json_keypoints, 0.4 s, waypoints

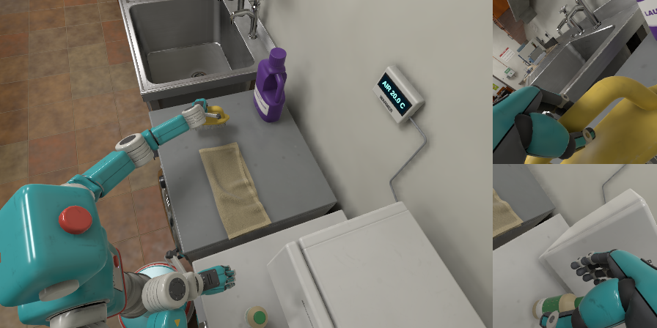R 313 -105 242, 8 0 -100, 100 0 8, 50, tips 10 1 82, 14 61 83, 3 61 82, -8 61 80, -18 62 71. L 448 470 106, 27 21 -94, -21 -94 -27, 8, tips 9 -21 82, 14 -40 83, 2 -38 82, -9 -35 80, -19 -39 72. Camera 301 -180 906, 23 43 -87, 94 -34 8
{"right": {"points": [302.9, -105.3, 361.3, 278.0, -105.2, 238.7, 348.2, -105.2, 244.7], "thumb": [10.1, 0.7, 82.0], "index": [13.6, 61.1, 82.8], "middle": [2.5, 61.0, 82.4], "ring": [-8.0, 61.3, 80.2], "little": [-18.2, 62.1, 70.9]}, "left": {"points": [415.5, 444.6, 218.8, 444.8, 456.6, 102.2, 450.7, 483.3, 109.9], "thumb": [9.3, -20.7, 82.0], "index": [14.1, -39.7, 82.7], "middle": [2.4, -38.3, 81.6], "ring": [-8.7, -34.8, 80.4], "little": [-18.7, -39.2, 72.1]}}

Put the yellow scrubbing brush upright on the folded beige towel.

{"right": {"points": [302.7, -105.6, 361.3, 277.7, -105.4, 238.7, 348.2, -105.4, 244.8], "thumb": [10.0, 0.3, 81.5], "index": [13.8, 61.9, 82.0], "middle": [2.8, 61.4, 82.5], "little": [-18.1, 62.3, 71.3]}, "left": {"points": [414.2, 429.9, 218.8, 446.6, 443.5, 103.6, 452.7, 461.7, 109.2], "thumb": [11.0, -28.5, 79.8], "index": [14.1, -35.2, 81.7], "middle": [2.4, -37.7, 81.8], "ring": [-8.7, -34.7, 80.4], "little": [-17.9, -38.0, 72.1]}}
